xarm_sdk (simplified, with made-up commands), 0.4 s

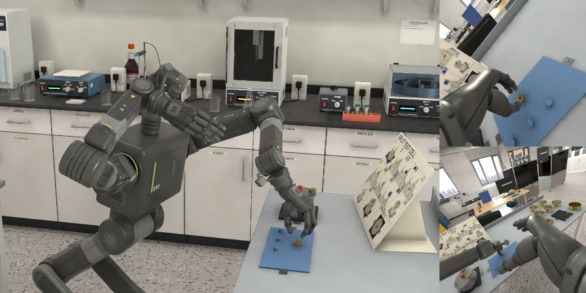R 369 -141 372, 52 63 -58, 82 -56 12, 96, tips 15 -12 123, 21 106 124, 4 106 125, -13 107 122, -28 104 102. L 597 -18 55, 0 0 -100, -100 2 0, 27, tips 15 -26 124, 23 -67 125, 6 -68 126, -10 -41 66, -22 -39 59. Base. Camera 1179 -1576 819, -46 84 -29, 88 48 1
right.set_servo_cartesian([369.0, -140.8, 372.3, 167.8, -53.8, 65.6])
right.set_gripper_position(850)
right.move_thumb(14.9, -12.0, 123.1)
right.move_index(21.1, 105.7, 124.2)
right.move_middle(3.9, 106.3, 125.3)
right.move_ring(-12.6, 106.7, 121.6)
right.move_little(-28.2, 104.4, 102.2)
left.set_servo_cartesian([597.1, -17.9, 54.9, 180.0, 0.2, -91.0])
left.set_gripper_position(238)
left.move_thumb(15.0, -25.7, 124.2)
left.move_index(23.4, -67.5, 125.4)
left.move_middle(6.4, -67.9, 125.6)
left.move_ring(-10.0, -40.7, 65.8)
left.move_little(-21.8, -39.0, 59.3)
base.move(0.0, 0.0, 0.0)

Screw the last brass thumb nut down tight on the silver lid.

right.set_servo_cartesian([369.1, -140.8, 372.3, 167.8, -53.8, 65.6])
left.set_servo_cartesian([598.0, -16.6, 30.6, 180.0, 0.1, -91.0])
left.move_thumb(14.5, -25.5, 124.4)
left.move_index(23.4, -67.3, 125.3)
left.move_middle(6.3, -67.8, 125.6)
left.move_ring(-10.0, -40.7, 65.2)
left.move_little(-21.6, -38.9, 59.2)
base.move(-0.1, -0.2, 0.0)
